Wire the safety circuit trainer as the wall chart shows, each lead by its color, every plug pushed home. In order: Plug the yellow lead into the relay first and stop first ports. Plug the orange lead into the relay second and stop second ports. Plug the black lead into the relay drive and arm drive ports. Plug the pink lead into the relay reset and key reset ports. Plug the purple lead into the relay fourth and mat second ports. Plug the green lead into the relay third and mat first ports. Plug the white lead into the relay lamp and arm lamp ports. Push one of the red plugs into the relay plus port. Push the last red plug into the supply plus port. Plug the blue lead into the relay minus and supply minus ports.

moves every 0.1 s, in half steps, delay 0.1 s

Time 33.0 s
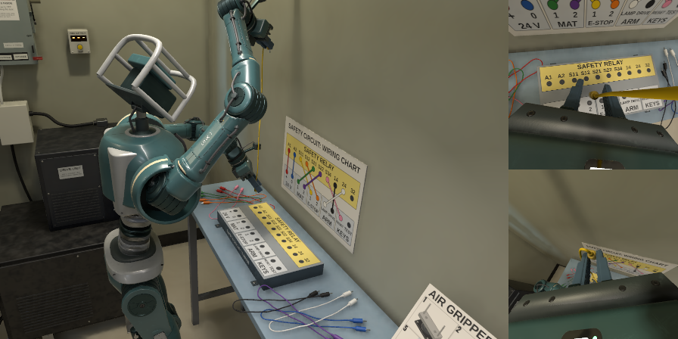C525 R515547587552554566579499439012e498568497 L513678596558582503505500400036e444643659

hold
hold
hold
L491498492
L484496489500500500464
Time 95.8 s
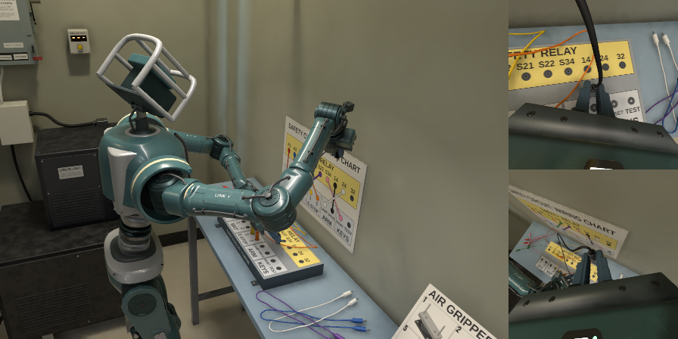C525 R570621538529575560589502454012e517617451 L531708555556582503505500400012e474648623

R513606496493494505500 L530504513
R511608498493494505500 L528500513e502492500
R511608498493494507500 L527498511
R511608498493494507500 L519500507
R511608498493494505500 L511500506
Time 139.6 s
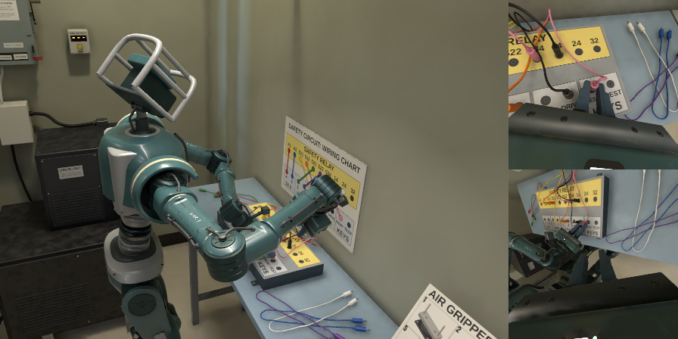C525 R537660497480585549552552432021e491628423 L524712539566575497495500400012e473660614

L500516500
L500518500
L500522502
L500524502
L500526502
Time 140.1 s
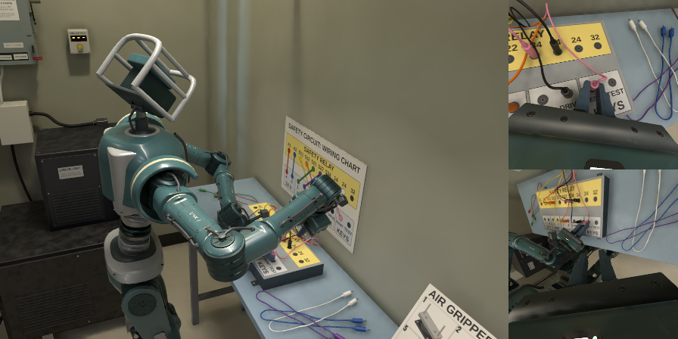C525 R537660497480585549552552432021e491628423 L524715539567574497495500400012e472662614

L500524502
hold
hold
L500510500501498504514
L500500500501498504509
L502490498500500502500
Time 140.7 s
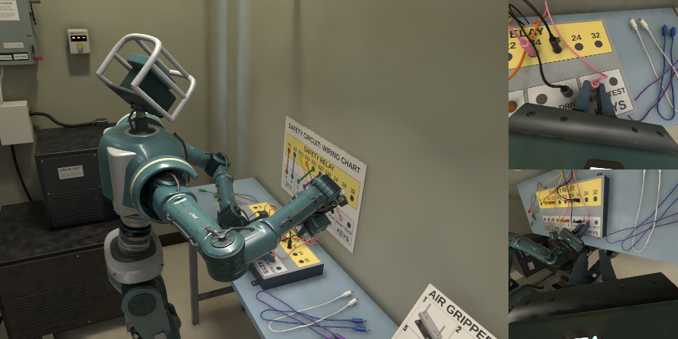C525 R537660497480585549552552432021e491628423 L524717539567574498496500400018e471663613

L500494500
hold
hold
hold
R502506498498498500500
R505518495494496497500
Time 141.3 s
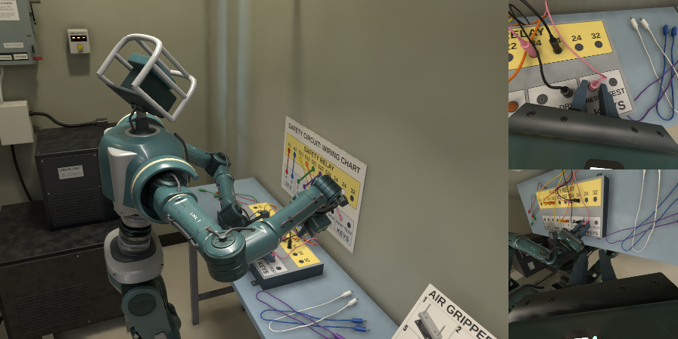C525 R537660497480585549552552432021e491628423 L524715539566575497496500400021e472663614

R510536492489492492500
R515554486482486489500
R518568481476478486500
R521580475470472483500
R524590468465466480500e522506514
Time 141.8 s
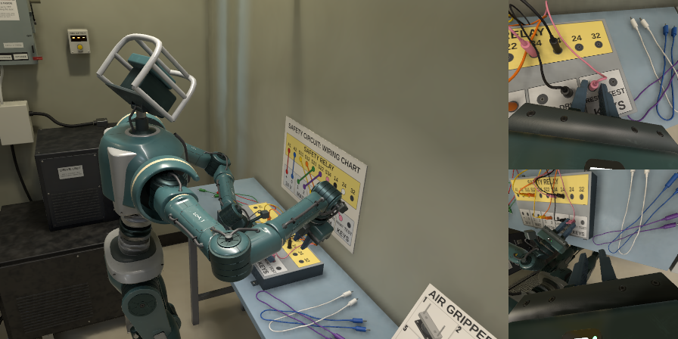C525 R540671494482592536563539433021e494629425 L524715539566575498496500400021e472663614

R527594460461460479500
R528594456457452478500
R529594452455446480500
R530586452453440480500
R530580454450436481500
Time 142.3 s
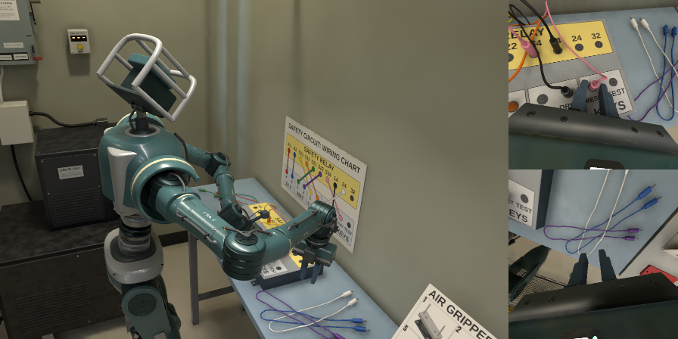C525 R547696483494600495590504457021e500633430 L524715539566575498496500400021e472663614

R531568461452434486500
R532558469451432488500
R532548479453432490500
R528540489457436491500
R527532497461440493500
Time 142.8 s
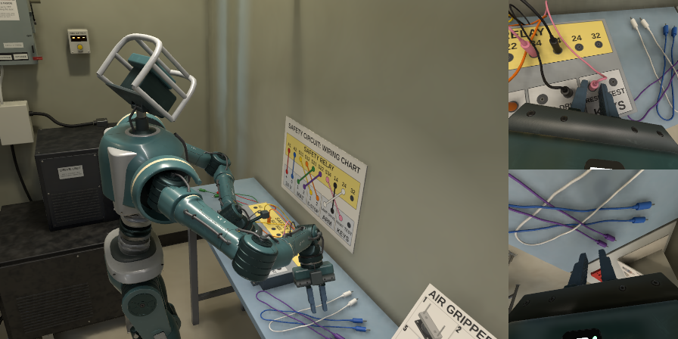C525 R555714474522588457597486521021e507639437 L524715539566575498496500400021e472663614

R521526506465446494500
R519520509468452495500
R514514513474462496500
R508510512480470497500
R505508509486480498500
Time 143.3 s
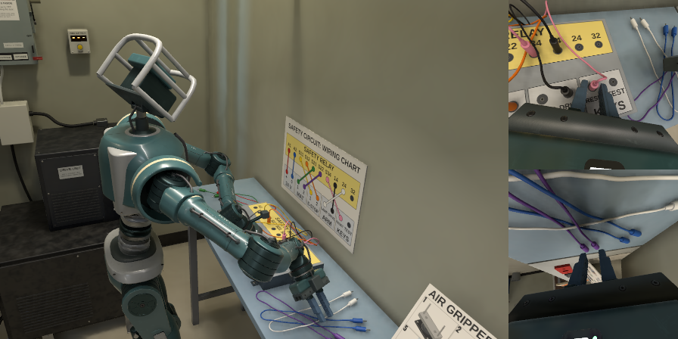C525 R561721475549571449575496566021e510644443 L524715539566575498496500400021e472663614

R503504505494490499500
R502500502498496500500
R500500500
hold
hold
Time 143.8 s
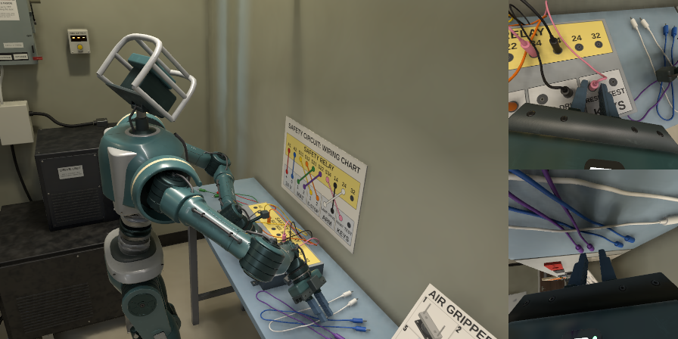C525 R562722476555567450567500574021e510645444 L524715539566575498496500400021e472663614

R506504491
R513508482500500502500
R523514472498500502500
R528516466498500502500
R525518470497498504500
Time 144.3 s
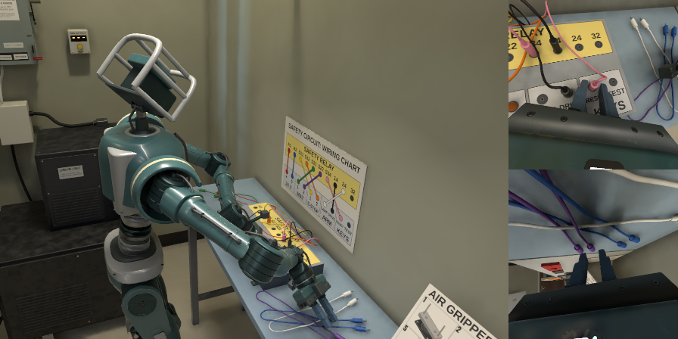C525 R565724472554567449567501574021e510645443 L524715539566575498496500400021e472663614

R522520475
R515524484
R510522490
R507518493
R505512497
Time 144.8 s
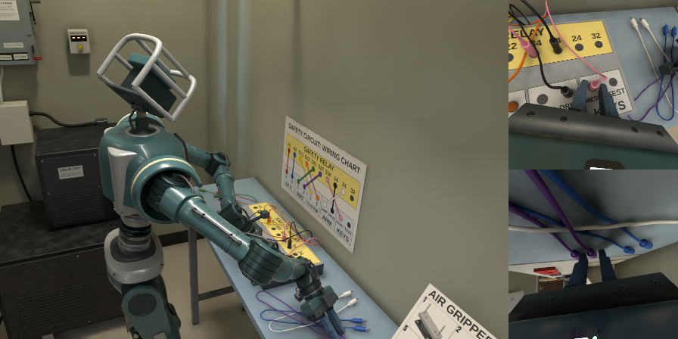C525 R570729467554567449567503574021e510646443 L524715539566575498496500400021e472663614

R502506498
hold
hold
R502506498500500500479
hold
R500506498
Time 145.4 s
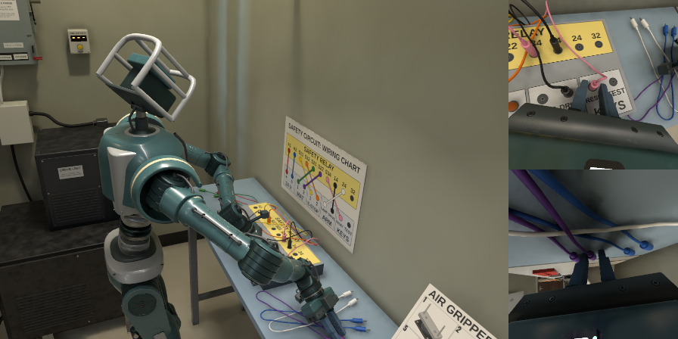C525 R571730467555567449566502575015e510647444 L524715539566575498496500400021e472663614

hold
hold
hold
R497498493 L496494499
R497490495 L490486500e503490505
R498472498502502500500 L482472501e505484509
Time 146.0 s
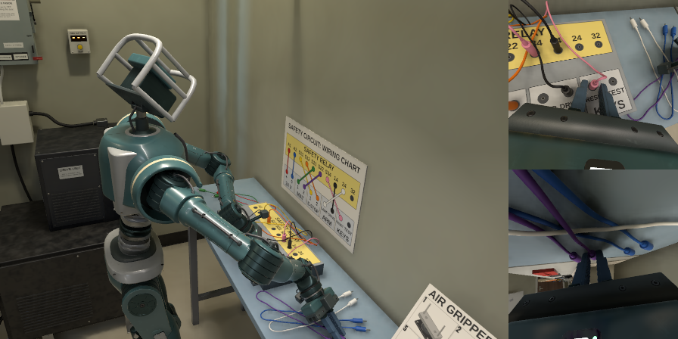C525 R570730466554567449567503575012e510647444 L523714539566575497496500400021e472662614

R498454502507504497500 L475458502e507482509
R495436503511506494500 L476438500500498502500e509476508
R491420503515508493500 L480420501499496504500e513468504
R487408502520510489500 L483412503499496506500e513462504
R487400502524510488500 L482410509501496506514e513462506
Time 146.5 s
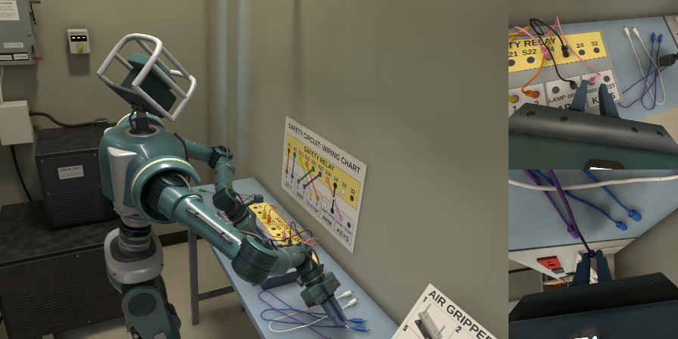C525 R569714467555569453570492571012e506641437 L518699540565576498497500400021e474656616

R487396504527512486500 L479416527501496504500e507462519
R485396504529512487500 L474426544499496504500
R485394506531512485500 L470432558499496506500
R483394505531512487500 L464438567501496506500
R485394504531514487500 L463440571501496504500e480466559
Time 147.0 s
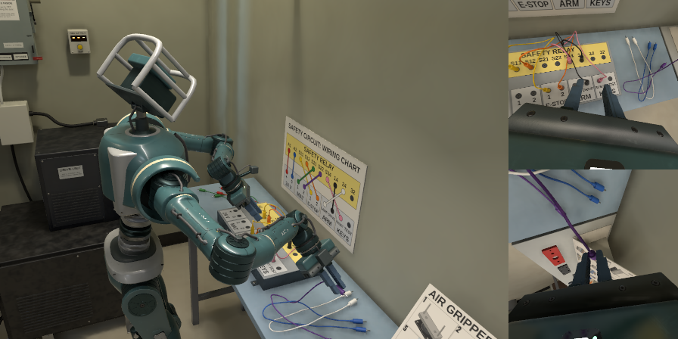C525 R565685468560573466574465557012e494632425 L510678550561579500500500400035e474647623

R485396504530514489500 L465442571499494504500e477444563
R485394506530514489500 L468442570499494504500e474422567
R485394506530512489500e474492485 L469446564499496506500e469426560
R485394504530512489500 L476460547e470452544
R485394506532514491500e485488493 L485474530500498502500e481476525
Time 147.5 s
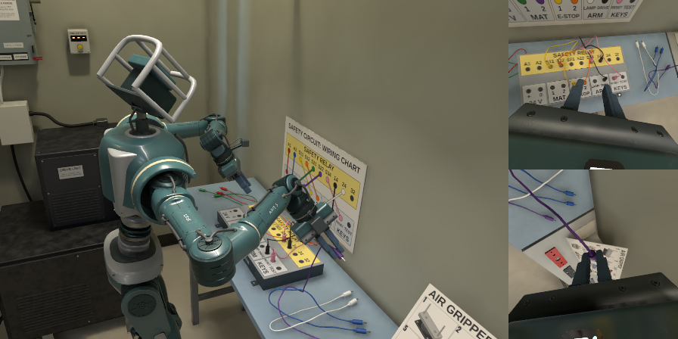C525 R561657469564574480575444535012e484628419 L502663568558581502504500400035e467632640

R485398506532514491500 L491490515502498502500e494492511
R487396504532512491500e504500503 L497496506e498500502
R485394506532512493500e508486503
R483396505531512495500
R485396506531512495500 L500502500
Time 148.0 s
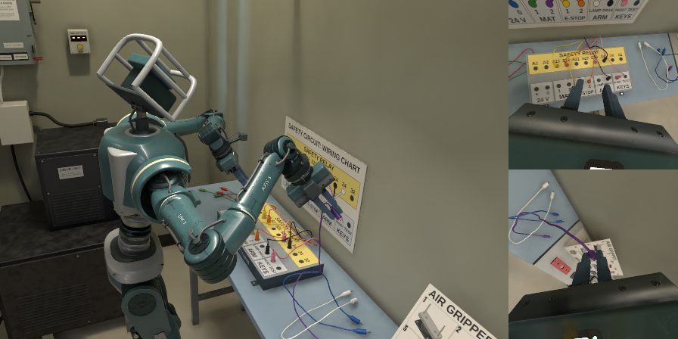C525 R556628471568573494573432507012e483625419 L500660571557582503505500400035e465629643

R487396506531512495500
R486394508534512494500
R485394507534512494500e529470521
R485394506533512496500e530460525
R485396506531512497500
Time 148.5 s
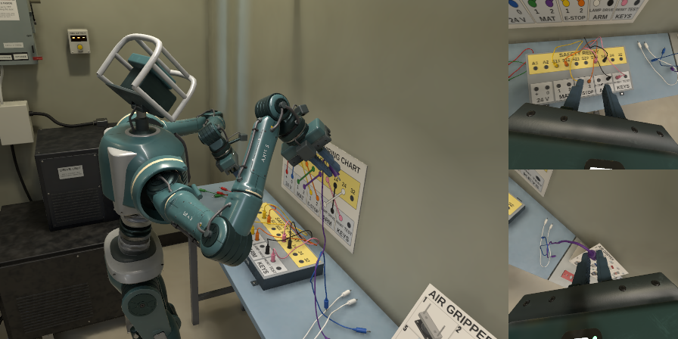C525 R552599473571569508569432477012e491619423 L500660571557582503505500400035e465629643

R485398507533512498500
R485396507533512498500
R485394507533512500500e513440531
R486396508533510500500e494430523
R485398506533510500500e484430520
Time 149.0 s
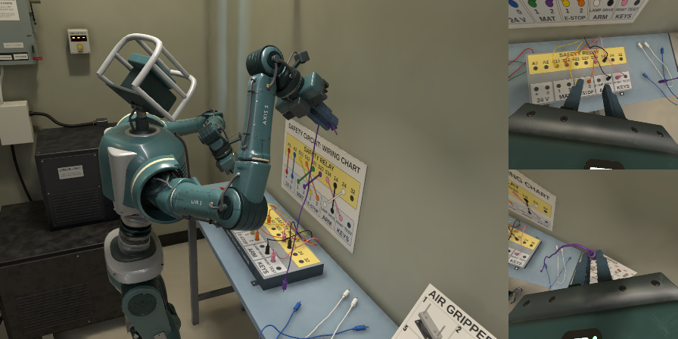C525 R548571475573565521565442450012e498606432 L500661571557582503505500400035e465629643

R487404506531510499500e480434521
R489416506527508498500e484444522
R491432505521506497500
R493454503514504498500
R496470501510504500500
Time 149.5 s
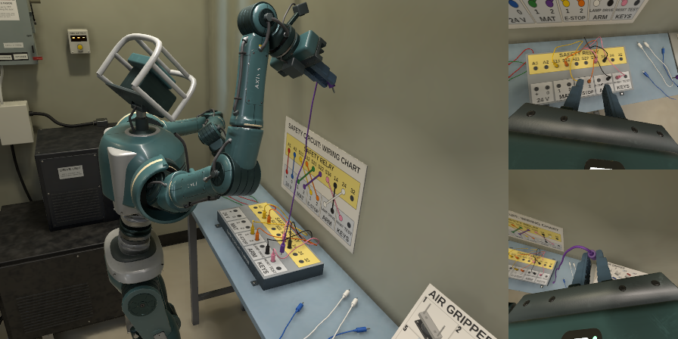C525 R545549476576558530560456433012e494589438 L500660571557582503505500400035e465629643

R498486502
hold
hold
hold
hold
